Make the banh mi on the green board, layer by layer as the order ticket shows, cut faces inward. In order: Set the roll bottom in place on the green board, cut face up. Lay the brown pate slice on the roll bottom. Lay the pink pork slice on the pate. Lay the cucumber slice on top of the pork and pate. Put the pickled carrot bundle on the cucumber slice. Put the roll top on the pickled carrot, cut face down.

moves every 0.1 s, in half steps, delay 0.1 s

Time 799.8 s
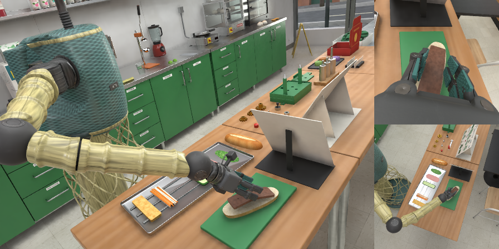C526 R525657430567570526536500407046e380563394

R500520500
R500516500499500502518
hold
R499502502500500500500
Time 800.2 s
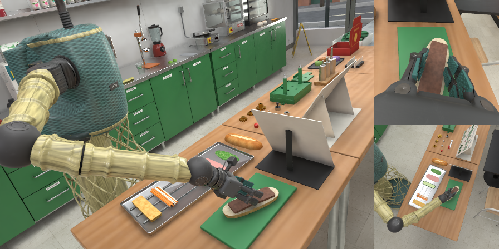C526 R525661430566570526536500407053e381565395

hold
hold
hold
hold
hold
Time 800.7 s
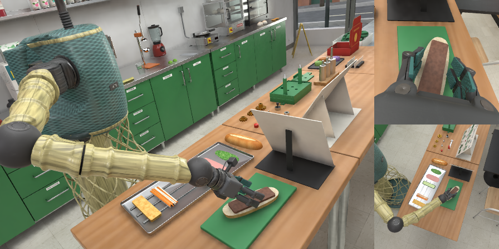C526 R525661430567570526536500407064e381565395

hold
R501498503
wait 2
R499498502
hold
R499496502
R496480509500502500500
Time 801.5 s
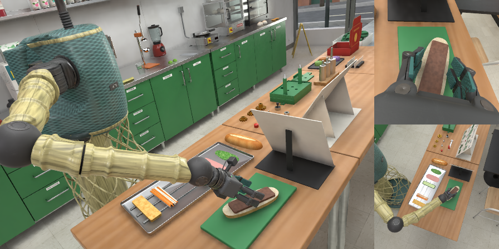C526 R525660430567570526536500407064e381565395

R493462519500506500517
R489464528500510500500e493470497
R486476533500514500500
R485482535500516500500
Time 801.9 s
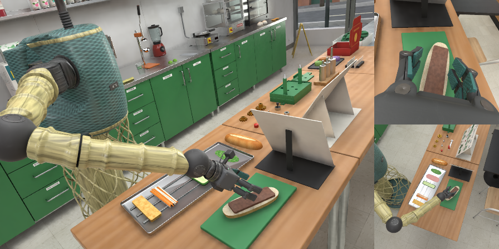C526 R523654434568570522530500405081e379559394

R485482537500516500500
R480484546498522499500
R475486557498526499500
R474488565499530497500
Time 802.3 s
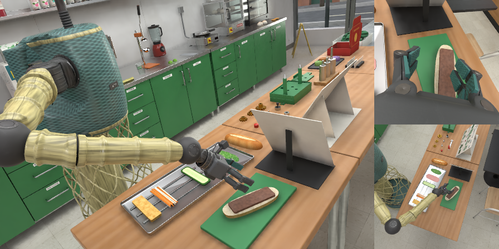C526 R518650446571570509513499401081e375566393

R472492569499534497500
R470496572499536497500
R471498570499536497500
R471500570501536498500
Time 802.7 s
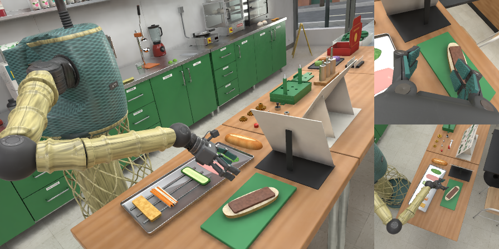C526 R512649459572569492490499401081e378577395

R468502571501536498500
R469506570498536499500
R469510570498536499500
R468514571498536499500e572556543
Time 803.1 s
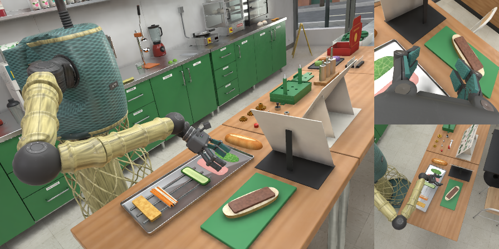C526 R505649474568568472463500407081e390586402

R468518571498536499500e575562551
R468524571500536500500
R470530572500536500500
R469538570497534501500
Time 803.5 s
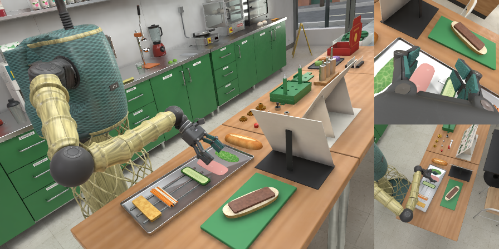C526 R498653489559567455439501421081e405600413

R472546564497532501500
R477544549499524502500
R485536533499514502500
R492522516500506500500
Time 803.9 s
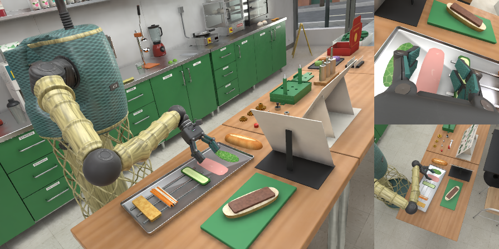C526 R493662501548567443424500435081e414611425

R497510507500502500500
hold
hold
hold
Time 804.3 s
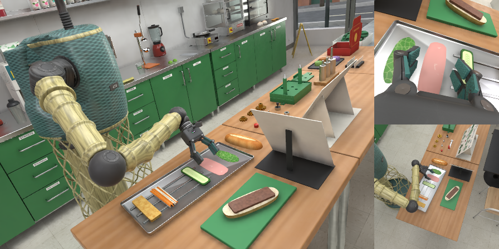C526 R492664503547567442423500437081e415612426

R500502500500500500460
R499508502500500500460
R501510503499500502462
R501510503
R501510503
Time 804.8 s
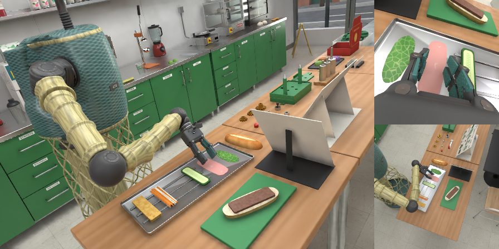C526 R492666503547567442422499437040e415613427

R498510504
R499510502
R500510500
R500510500
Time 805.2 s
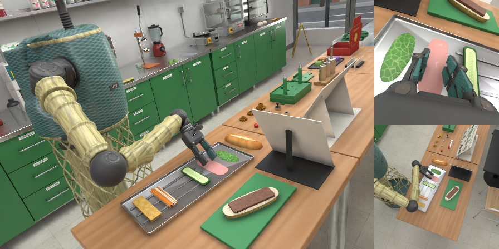C526 R492668503547567442423499437040e414614427

R499510502
R500500500500500500490
R500500500500500500490
R500500500500500500490
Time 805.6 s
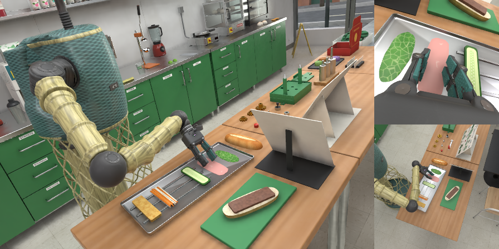C526 R492669503547567442422500437034e414614427

R499500502499500502490
hold
R500500500500500500497
R500500500500500500490
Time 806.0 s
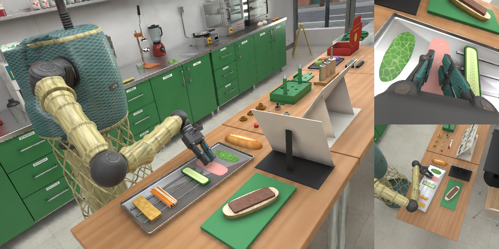C526 R492669503547567442422499437019e415614428

R500502500500500500481
hold
R501500498
hold
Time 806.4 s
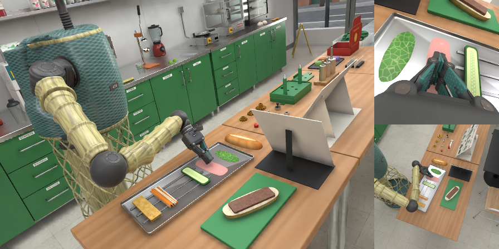C526 R492669503547567442422499437000e414614427

R500500500
hold
hold
R500494500
R500490500500500500540
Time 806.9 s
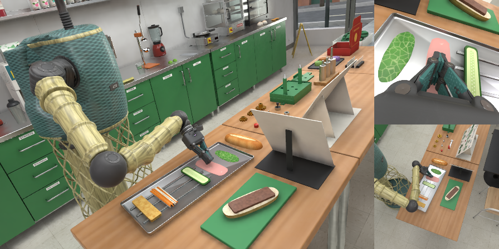C526 R492668503547567442422499437000e414614427

R496486498500492500540
R491486496501486498540
R488486492501484498540
R490490493502486501529
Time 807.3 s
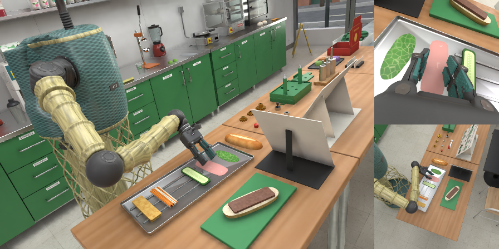C526 R490666502552566446428500430055e412611423

R496494498
hold
hold
hold
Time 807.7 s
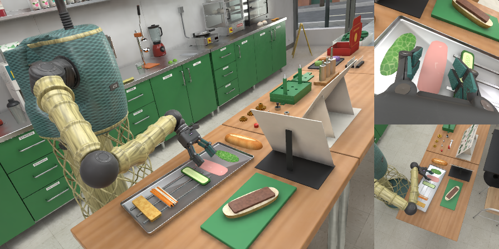C526 R490665502553567448430500428072e411609422

hold
hold
R500500500
hold
R500500500
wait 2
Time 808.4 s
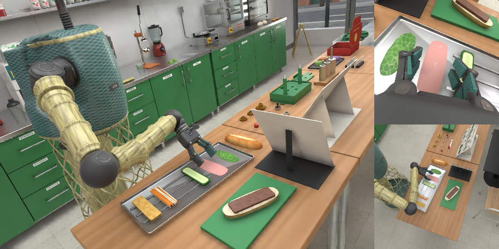C526 R490665501553567448430500428072e410609421

R502502501500500500466
R503506499
R504508497498502499500
R504510497498504499500
R501510498
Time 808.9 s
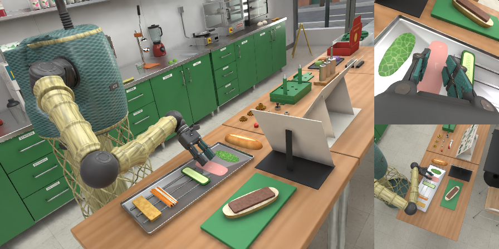C526 R491667501553566447429500429038e411610422

R501510498
R500510500
R500510500
R500510500
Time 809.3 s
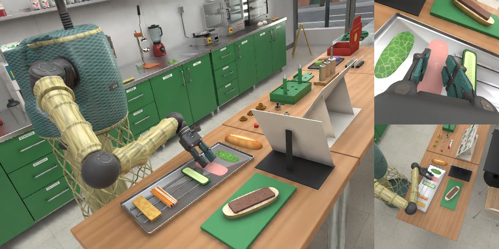C526 R491669501553566447429500430038e411611423

R500500500
hold
hold
hold
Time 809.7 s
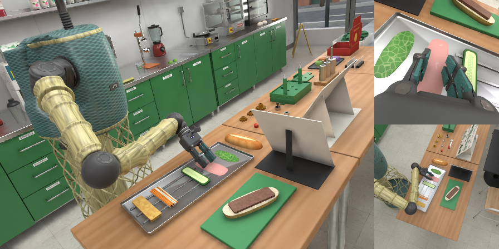C526 R491669501553566447429500430038e411611422

hold
hold
R499502502
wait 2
R500504500499502502490
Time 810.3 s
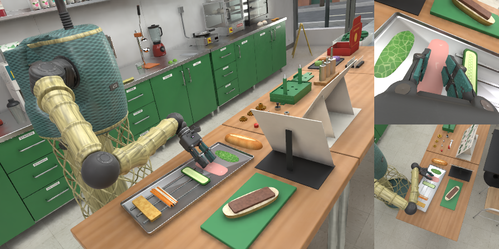C526 R491669501553566447429500430038e411611423

R500506500499502502490
R500506500500500500490
R501506498500500500490
R500508496501500503490
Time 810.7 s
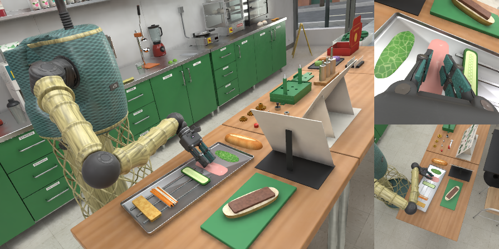C526 R491669501553566447428500430027e411611423

R501508498501500503490
R501506498499500502490
R501506498500500500491
R500506500500500500495
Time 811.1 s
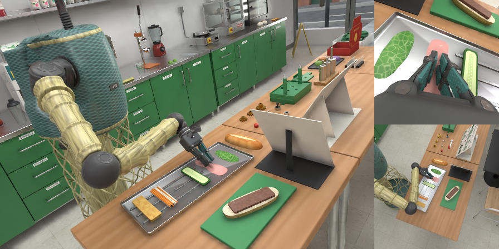C526 R491669501552567447429500430008e411611423

hold
hold
hold
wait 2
R499506497499500502490
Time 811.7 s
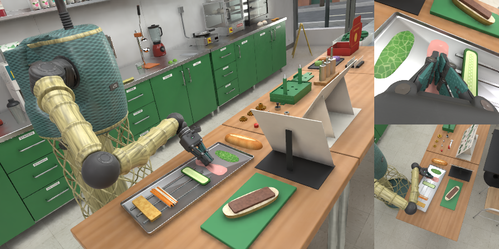C526 R491669501552567447429500430003e411611423

R498498499
R498480499
R501454498500498500500
R502428496500494500500
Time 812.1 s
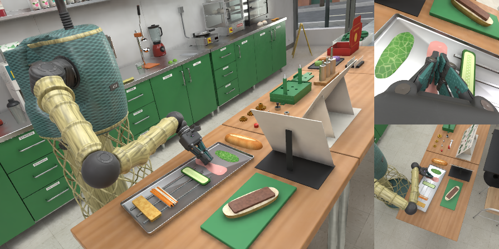C526 R491664500552567447429500429003e411609422

R506414492500488500500
R511412481500478500500
R521416466501470503500
R529426452501466503500e444426440
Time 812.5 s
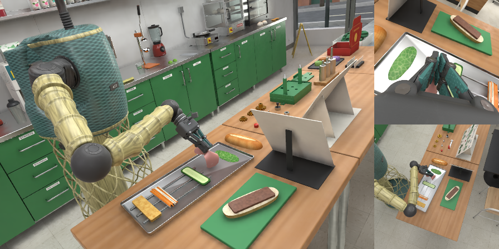C526 R494645496559567456441499419003e407594412

R534442443502464501500e427432439
R536458438500464500500e421440443
R540470435500464500500
R543480432502464501500
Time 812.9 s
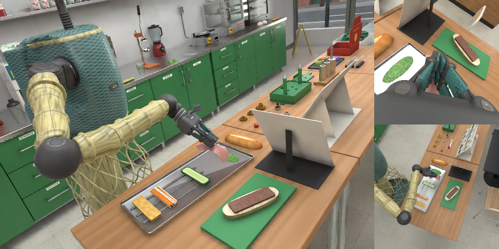C526 R502635482568568473464499407003e392581401

R542488429502464501500
R542494429502466501500
R542498429502466501500
R542502429501464503500e457470484
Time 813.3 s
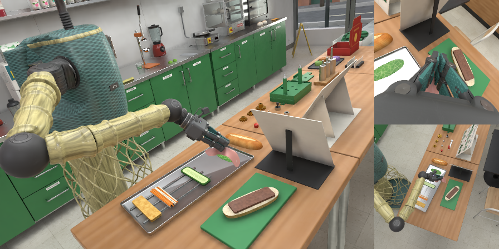C526 R511633467572569492490499401003e379571395

R542502429501464503500
R543504428500464500500
R542508429500466500500
R540510435502470501500
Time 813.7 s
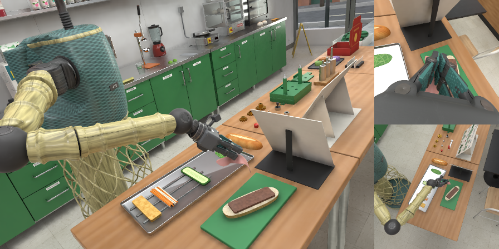C526 R520634451571569512517499401003e374563393

R537510440502474501500e513472502
R534512443499476502500
R533514445499478502500
R528518451500480500500
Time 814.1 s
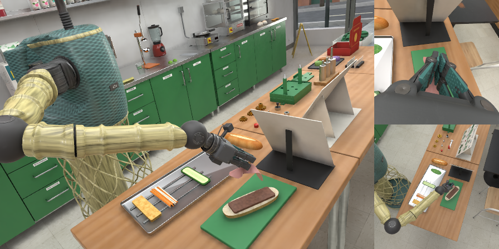C526 R528637438567570525535500406003e378559394

R520520467500486500500
R510518483498494499500
R503508495498498499500
R499502502
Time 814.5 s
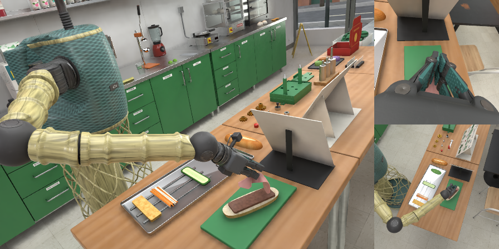C526 R531641433565570529541500409003e380563394

hold
hold
hold
hold
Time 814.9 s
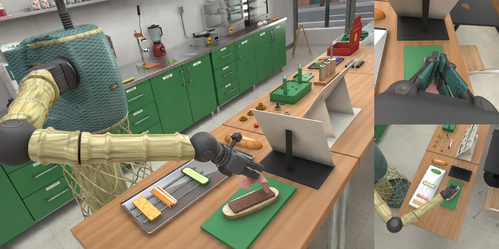C526 R531641433565570529541500409003e380563394

hold
hold
hold
hold
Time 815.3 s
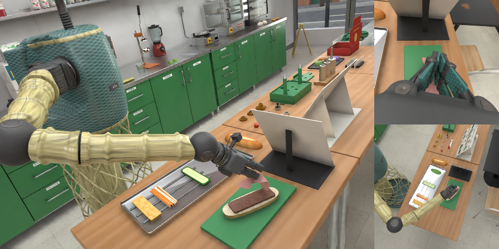C526 R531641433565570529541500409003e380563394

hold
hold
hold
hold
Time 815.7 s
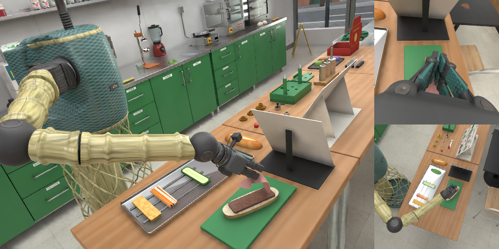C526 R531641433565570529541500409003e380563394

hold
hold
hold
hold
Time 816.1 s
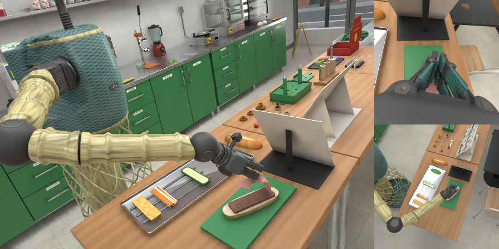C526 R531641433565570529541500409003e380563394

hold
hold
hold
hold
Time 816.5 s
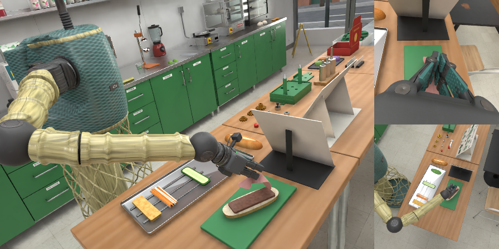C526 R531641433565570529541500409003e380563394

R494514499
R486530496
R479538492
R474536490
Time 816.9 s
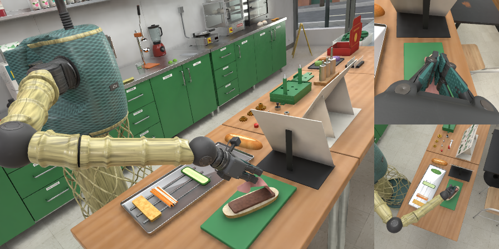C526 R529646432565570529541500409003e378565394

R471534491
R473532492501498498500
R476532491
R482530491
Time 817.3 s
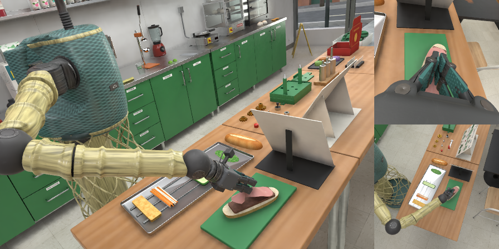C526 R523654429566569530541500409003e374569393

R490526498
R497524501499500502511
R501512503
R501502503
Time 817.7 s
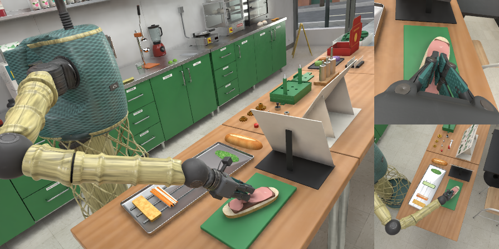C526 R522659429565570530541500409014e374571393

hold
R499500502500500500513
hold
hold
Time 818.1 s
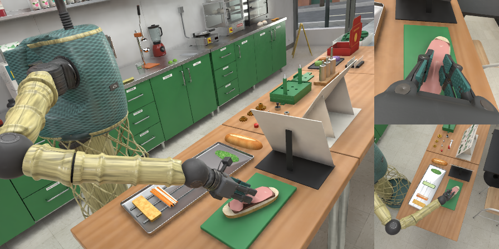C526 R521659429565570530541500409027e374571393

hold
R500498500500500500513
hold
hold
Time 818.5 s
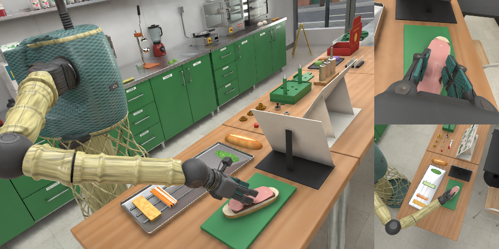C526 R521659429565570530541500409040e374571393

hold
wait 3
R496480509500504500500
R490462517500508500519
R481460526498512499500e486464493
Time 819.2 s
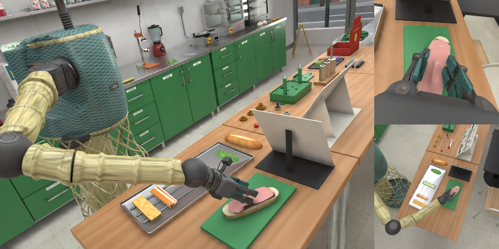C526 R520655430566570528538500408043e373567393

R474472532498518499500e477480493
R473480534500520500500
R471484537502522501500
R470488541501526498500
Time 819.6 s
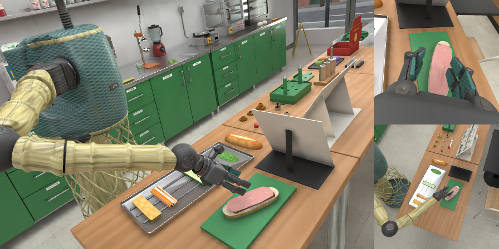C526 R515650437569570519527500404059e367565391

R466490544499528497500
R463492549500532500500
R460494552500536500500
R459496554499538497500
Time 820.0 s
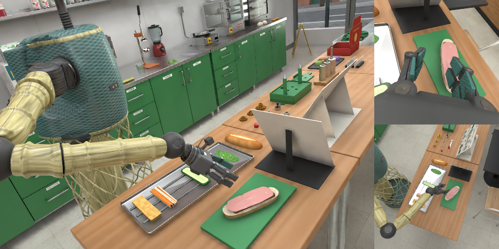C526 R507648447572569503504500400059e363574392

R459498554499538497500
R459502554500538500500e522542510
R460506552500536500500e531544515
R460508552498536499500e540546519
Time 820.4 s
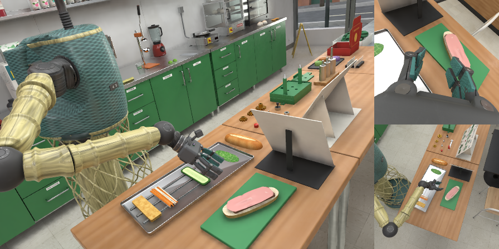C526 R497648458571568482475500403059e366583394

R459510554498538499500
R457516553500538500500
R456522555500538500500
R456530555500538500500
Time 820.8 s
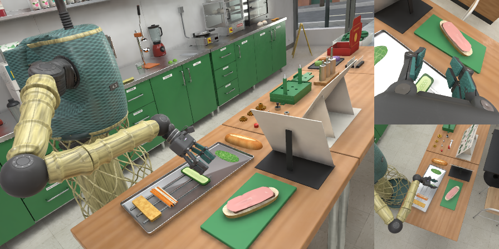C526 R488650469563568463449501414059e377593399

R459536554499536502500
R461542550499534502500
R466544544497532501500e547568546
R476542531499522502500
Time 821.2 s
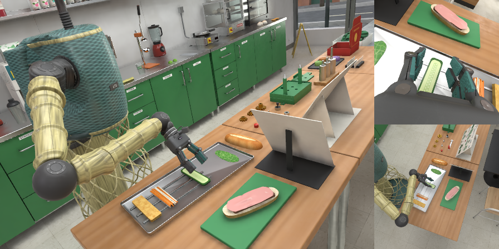C526 R479658480552567447428501431059e389607409

R487532518499512502500
R494518508
hold
hold
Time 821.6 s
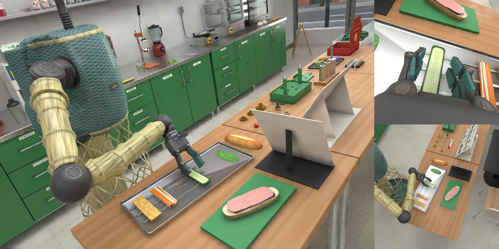C526 R476663484547567443422500437059e391612412

hold
R500502500
R501506498
R500508496502498501500
R500508496
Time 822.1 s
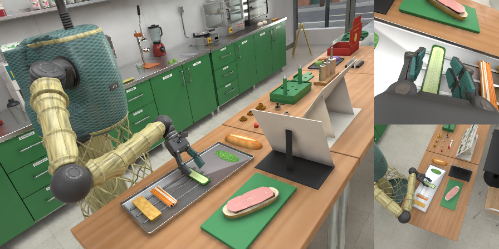C526 R476664484547568443422500437059e390611411

R501508498500498500500
R500510500
R500510500
R500508500
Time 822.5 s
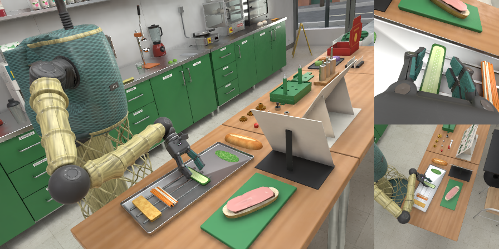C526 R476666483547568444423500436059e389612411

R500508500
R499510502
hold
R499502502
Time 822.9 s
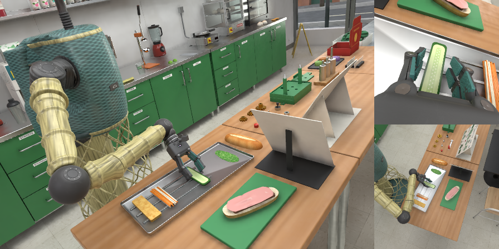C526 R476668483547568443423500436059e389612411

hold
hold
hold
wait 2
R498502504502500501490
